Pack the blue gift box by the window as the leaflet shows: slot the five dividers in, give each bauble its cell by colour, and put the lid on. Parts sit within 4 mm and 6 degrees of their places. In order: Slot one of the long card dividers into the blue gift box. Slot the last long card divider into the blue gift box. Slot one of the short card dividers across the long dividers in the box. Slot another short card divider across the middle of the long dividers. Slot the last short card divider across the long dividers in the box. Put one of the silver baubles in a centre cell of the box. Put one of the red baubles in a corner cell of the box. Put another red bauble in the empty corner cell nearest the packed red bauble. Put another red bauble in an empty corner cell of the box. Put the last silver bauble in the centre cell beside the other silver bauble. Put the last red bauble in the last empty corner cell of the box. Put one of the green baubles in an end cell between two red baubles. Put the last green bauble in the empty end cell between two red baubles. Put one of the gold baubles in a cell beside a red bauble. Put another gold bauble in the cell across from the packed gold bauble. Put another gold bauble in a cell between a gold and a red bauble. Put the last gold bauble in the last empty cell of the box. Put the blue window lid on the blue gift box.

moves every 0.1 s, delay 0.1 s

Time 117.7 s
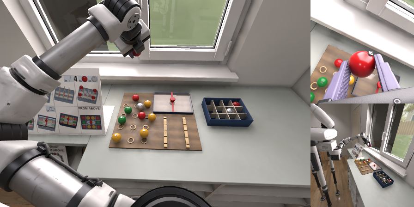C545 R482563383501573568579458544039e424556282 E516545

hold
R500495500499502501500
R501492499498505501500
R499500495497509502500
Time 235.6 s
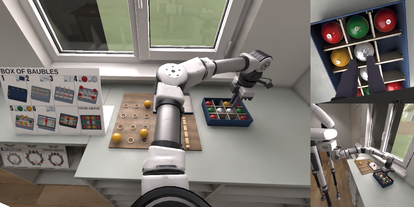C545 R596624367501600500496500400015e510565335 E516545

hold
hold
hold
hold
R500505499503500500495
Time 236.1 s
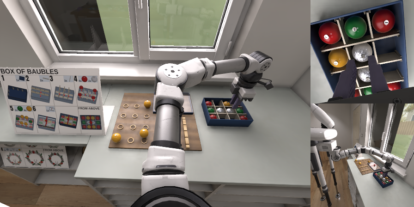C545 R596624367501600500496500400020e510565335 E516545

R500509498505500499500
R500511498506500499500
R500511500505500500500
R501510500503500500500
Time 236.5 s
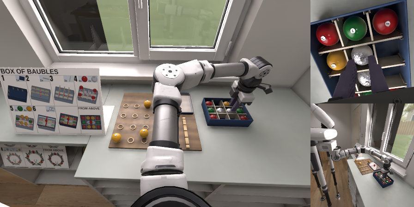C545 R596629366501600507496508400015e508566336 E516545

R501509500
R500505501
hold
R500501500
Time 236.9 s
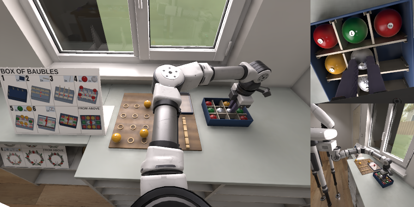C545 R596631367501600508496508400015e508567336 E516545

R500501500500500500492
hold
hold
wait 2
R500502500500500500497
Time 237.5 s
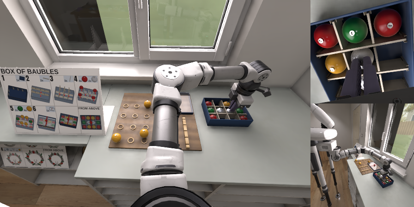C545 R596631367502600509496509400005e508566336 E516545

hold
hold
R500502500500500500509
hold
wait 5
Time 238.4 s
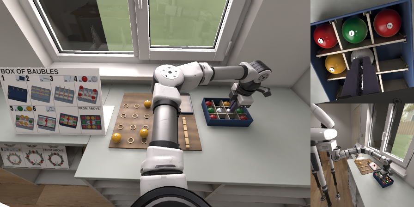C545 R596631367502600509496509400004e508566336 E516545

hold
hold
hold
hold
R500499501496500501500
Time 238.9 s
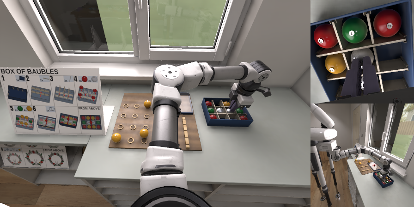C545 R596631367502600509496509400005e508566336 E516545

R500497502493500501500
R500498501494500500500
R500501500496500500500
R500502500
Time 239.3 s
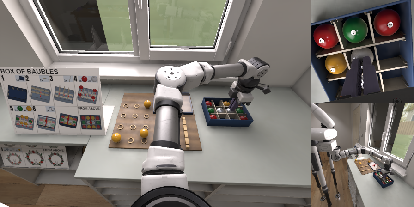C545 R596630367501600500496501400005e510568336 E516545

hold
hold
hold
R500500501500500500510
hold
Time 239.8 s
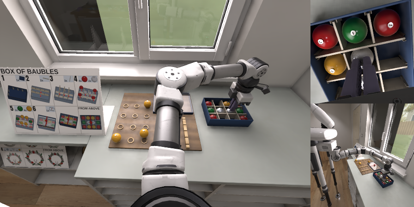C545 R596630367501600500496500400005e510568336 E516545

hold
hold
hold
hold
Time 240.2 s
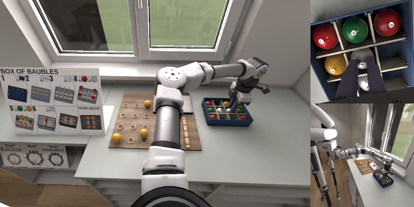C545 R596630367501600500496500400015e510568336 E516545

R499495500
R499487500
R492479501500500500505
R478474502
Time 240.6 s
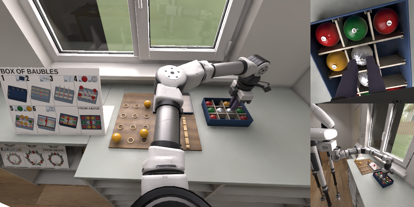C545 R594625367501600500496500400020e509566336 E516545

R464476504
R454484506
R449491507
R447496507
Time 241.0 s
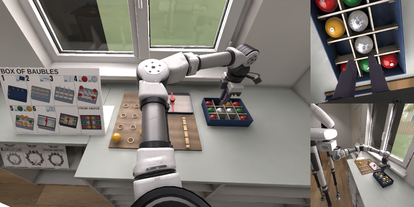C545 R576618370501600500496500400020e492561334 E516545

R447498506
R447499506
R447500506
R447500507
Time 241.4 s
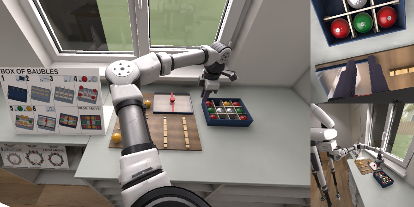C545 R556617372501600500496500400020e477560331 E516545

R447500507
R447500506e464505483
R447500506
R447501507
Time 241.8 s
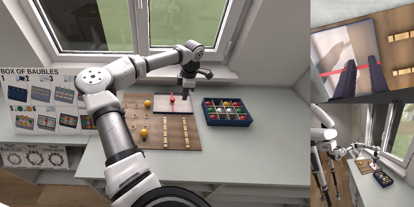C545 R532617375501600500496500400020e460561323 E516545

R447500507
R447500506
R448501506
R449503507
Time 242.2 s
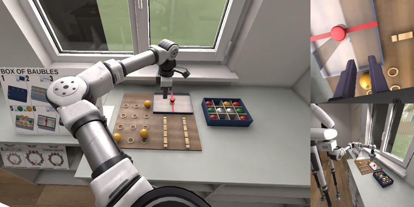C545 R507618379501600500496500400020e444563312 E516545

R455506506
R463508504
R476510503
R489511501
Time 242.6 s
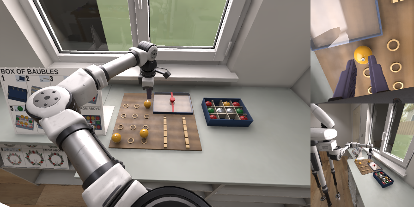C545 R491621381501600500496500400020e438565307 E516545

R498509500
R500504500
hold
hold
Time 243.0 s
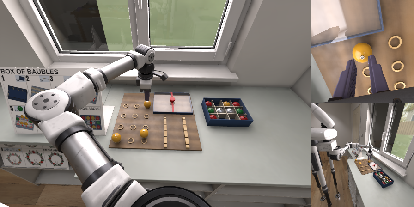C545 R490623381501600500496500400020e437566306 E516545

R500505500500500500495
R500510500
R500512500
R500512500
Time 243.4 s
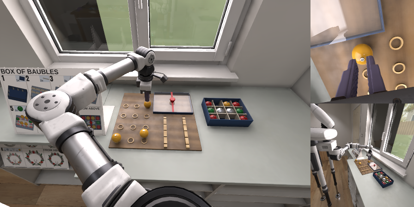C545 R490627381501600500496500400015e437568307 E516545

R500510500
R499507500
hold
R500501500
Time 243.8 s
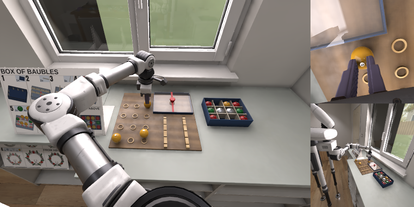C545 R490630381501600500496500400015e437569307 E516545

R500501500500500500492
hold
hold
hold
R500501500
